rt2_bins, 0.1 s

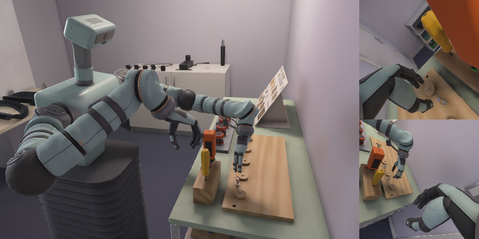R 495 -219 319, 0 0 -100, 86 51 -1, 30, tips 12 18 104, 20 60 105, 5 61 105. L 620 22 115, 0 0 -100, -1 100 0, 36, tips 13 -15 105, 20 -64 106, 5 -64 105. Base. Camera 682 -810 661, -29 87 -40, 95 30 -5

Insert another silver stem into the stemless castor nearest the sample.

0 128 129 128 127 128 128 160 128 128 128 128 128 128 128 128 128 128 129 128 127 128 128 140 128 128 128 128 128 128 128 128 128 128 128 128
